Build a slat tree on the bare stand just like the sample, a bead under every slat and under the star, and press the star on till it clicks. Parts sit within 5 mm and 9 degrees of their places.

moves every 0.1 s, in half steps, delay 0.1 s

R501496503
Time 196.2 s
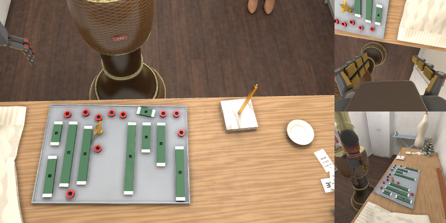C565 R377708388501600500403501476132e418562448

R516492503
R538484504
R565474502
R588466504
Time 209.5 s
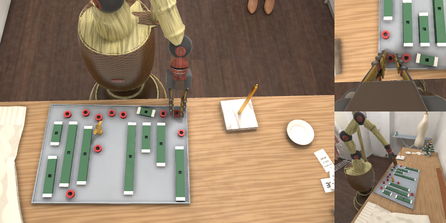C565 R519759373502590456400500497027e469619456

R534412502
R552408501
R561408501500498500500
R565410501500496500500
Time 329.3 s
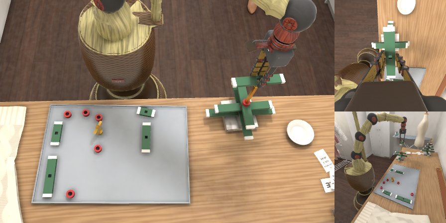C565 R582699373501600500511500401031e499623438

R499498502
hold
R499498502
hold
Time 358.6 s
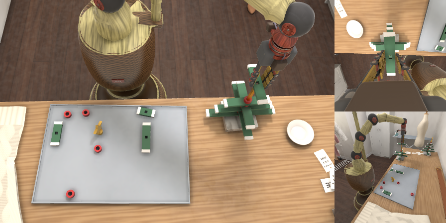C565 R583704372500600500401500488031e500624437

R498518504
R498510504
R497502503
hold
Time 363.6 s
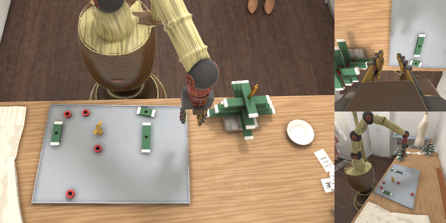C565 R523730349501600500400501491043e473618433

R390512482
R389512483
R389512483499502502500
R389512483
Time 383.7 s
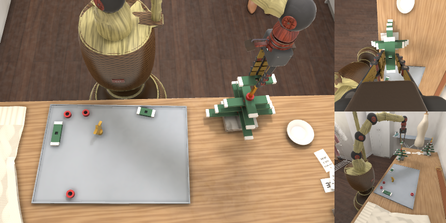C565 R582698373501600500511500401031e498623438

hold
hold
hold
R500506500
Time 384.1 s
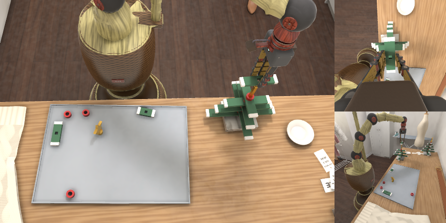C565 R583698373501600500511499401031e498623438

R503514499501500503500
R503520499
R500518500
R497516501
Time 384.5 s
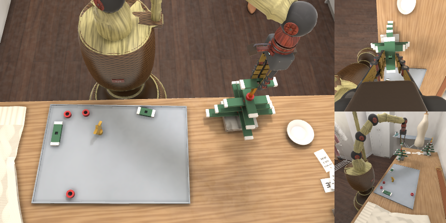C565 R584703372500600500511500401031e500625437

R495516502
R497518503
R497516503
R499508502
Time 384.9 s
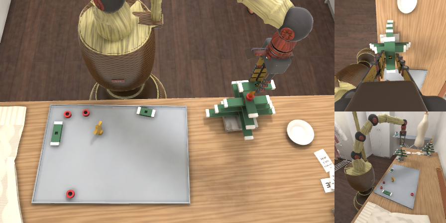C565 R583707372500600500511500401031e500625437

hold
hold
hold
R497508503
R497524503
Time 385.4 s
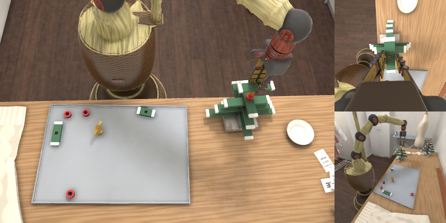C565 R583708372500600500511500401031e500625437

R497540503
R499544502
R499544502
R497538501
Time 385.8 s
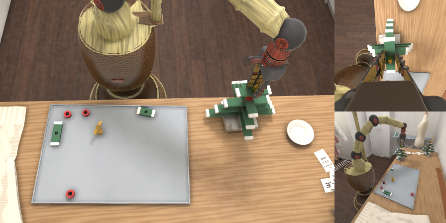C565 R583718372500600500511500401031e502627436

R497530501
R497522501
hold
hold
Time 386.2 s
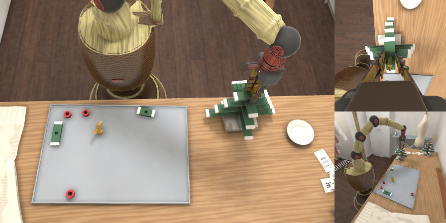C565 R583723372500600500511500401031e502628435

hold
R497500501500500500512
hold
hold
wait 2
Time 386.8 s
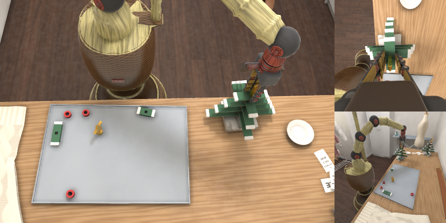C565 R583723372500600500511500401036e502628435

R498494504
hold
hold
R495488502
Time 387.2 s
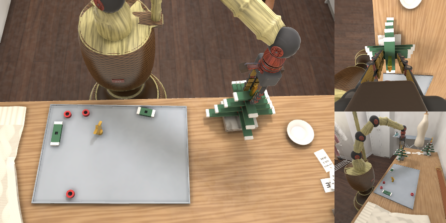C565 R583723372500600500511500401044e502628435

R487476501
R468468499
R442468498
R416480498
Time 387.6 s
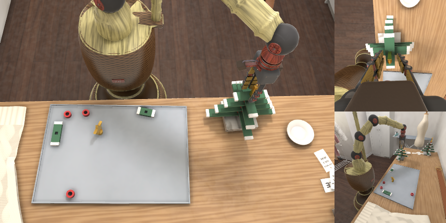C565 R577719372500600500511500401044e497624437

R397492496500502500500
R389508499500508500500
R388518501500518500500
R392522502501528503500
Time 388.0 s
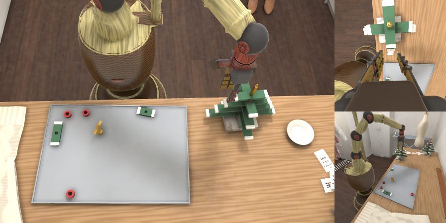C565 R555720371502600500505500400044e484617442

R398524503501534503500
R403522503499536502500
R404522503499538502500
R404520503499538502500
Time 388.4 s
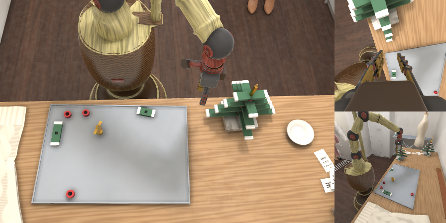C565 R535725371501600500479500402044e473613447

R404522503501538503500
R407520502501538503500
R407522502499540502500
R407520502499540502500
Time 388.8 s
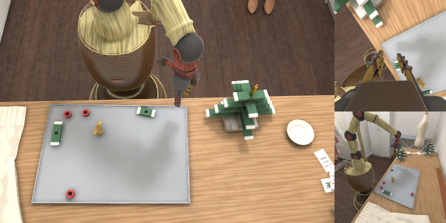C565 R516731371501600500452500412043e466612450

R404520503499538502500
R404522503499538502500
R407522502500538500500
R407520502500538500500
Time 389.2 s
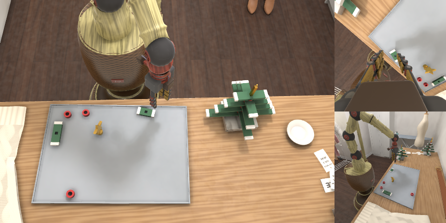C565 R496736372501600500430501429044e459611453

R404522503499538502500
R404522503501538503500
R406522504501538503500
R407520502499538502500
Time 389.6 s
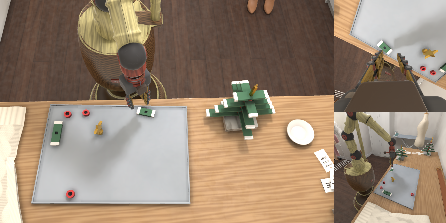C565 R477741372501600501413501451044e455611454

R405522502498538504500
R405520502499538502500
R405522502499538502500
R401522502501536503500
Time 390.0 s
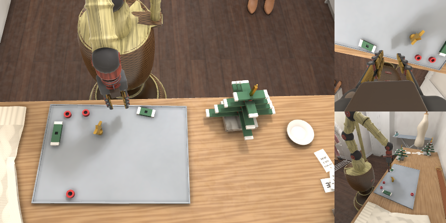C565 R458746372501600500403501477044e450611454

R394526503501532503500
R393524500499526502500
R399522501498516504500
R416516502
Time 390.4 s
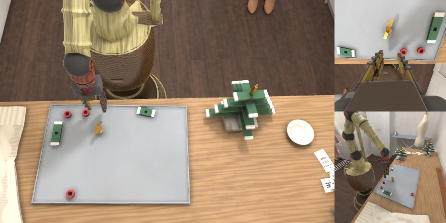C565 R436752372501600500400501496044e445613450

R437512503
R462506501501500503500
R485502500
R497498501
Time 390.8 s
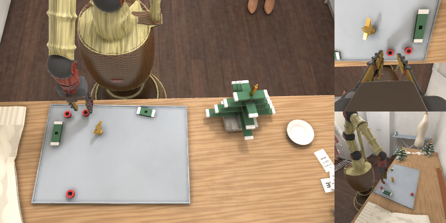C565 R427754372500600501400500497044e443614448

hold
hold
hold
hold
R500498500
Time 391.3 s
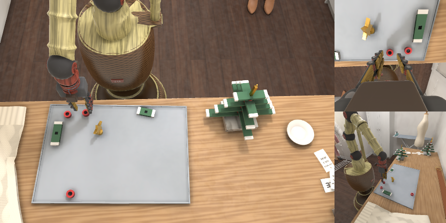C565 R428754372500600501400500496044e443614448

hold
Re499490488
hold
hold
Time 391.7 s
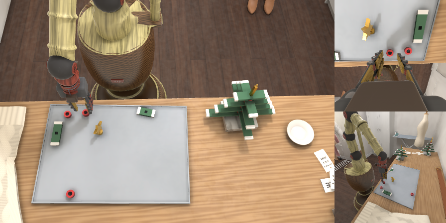C565 R428754372500600501400500496044e443613447

R501516503498500499500
R503534503
R502540505
R500532500
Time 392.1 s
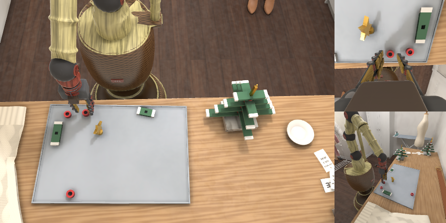C565 R428760372500600500400500496044e442615444

R499526502
R499520502
R499508502
R499500502
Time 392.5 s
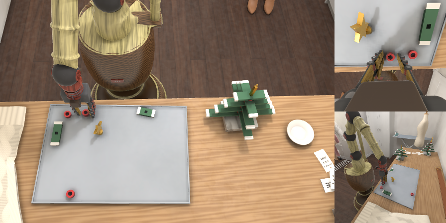C565 R428764372500600500400500496044e441617441

hold
R499498502498502499460
R499498502498502499460
R499496502500500500460
